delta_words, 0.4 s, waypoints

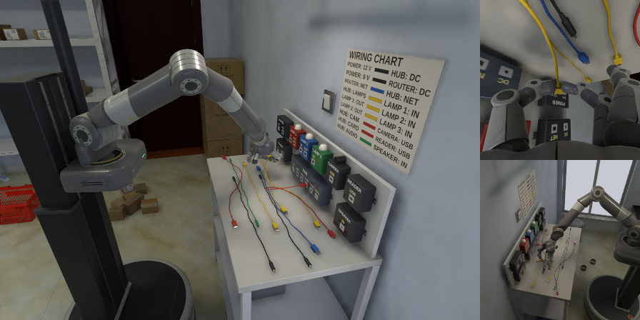R 135 585 1172, 30 79 53, -86 -1 50, 8, tips 0 -19 159, 30 94 177, 0 12 161, -30 95 176. Camera 671, 0 45 89, 100 1 0

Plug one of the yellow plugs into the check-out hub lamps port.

R right 12 up 2 near 51 tipaway 1 cw 16 tipright 2 close 8t500516490i500501500m500475483r500500500
